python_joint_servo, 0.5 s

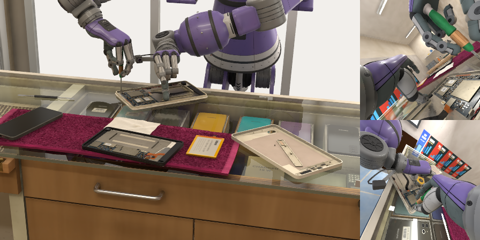R joints 110 50 -75 66 119 -75 -59, 592 -244 65, 1 11 -99, 31 94 11, 12, tips 15 33 124, 24 60 125, 6 61 125, -10 40 66. L joints 111 -11 -111 69 7 -95 105, 644 -115 46, 72 25 -64, -65 -8 -76, 45, tips 13 -7 123, 15 -90 124, 7 -44 74, -10 -40 66. Torso joints 421. Camera 1964 187 538, -90 -18 -39, -20 98 2
right.servo_j([1.917, 0.872, -1.302, 1.146, 2.079, -1.310, -1.037])
right.gripper.move(0.012)
right.move_thumb(0.015, 0.033, 0.124)
right.move_index(0.024, 0.060, 0.125)
right.move_middle(0.006, 0.061, 0.125)
right.move_ring(-0.010, 0.040, 0.066)
left.servo_j([1.939, -0.199, -1.937, 1.213, 0.120, -1.653, 1.834])
left.gripper.move(0.045)
left.move_thumb(0.013, -0.007, 0.123)
left.move_index(0.015, -0.090, 0.124)
left.move_middle(0.007, -0.044, 0.074)
left.move_ring(-0.010, -0.040, 0.066)
torso.move(0.421)

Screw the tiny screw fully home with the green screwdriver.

right.servo_j([1.921, 0.799, -1.283, 1.011, 2.111, -1.438, -1.197])
right.gripper.move(0.006)
right.move_thumb(0.015, 0.038, 0.124)
right.move_index(0.024, 0.056, 0.125)
right.move_middle(0.006, 0.056, 0.125)
right.move_ring(-0.010, 0.041, 0.065)
left.servo_j([1.937, -0.200, -1.939, 1.208, 0.120, -1.650, 1.835])
left.gripper.move(0.050)
left.move_thumb(0.014, -0.001, 0.123)
left.move_middle(0.007, -0.043, 0.074)
